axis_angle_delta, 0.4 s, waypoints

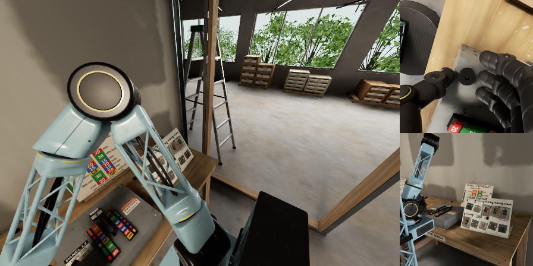R 358 293 116, 0 0 -100, 94 35 0, 32, tips 0 -29 176, 30 26 178, 0 27 178, -30 27 178. Base. Camera -13 129 836, 44 -70 -56, -84 -53 0

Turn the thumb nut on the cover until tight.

position: 0.1 -0.1 -0.1; rotation: 0.00 0.01 1.00 48.3; gripper: 3.3; thumb: 0.0 0.0 0.0; middle: 0.0 0.0 0.0; ring: 0.0 0.0 0.0
base: 0.0 0.0 0.0
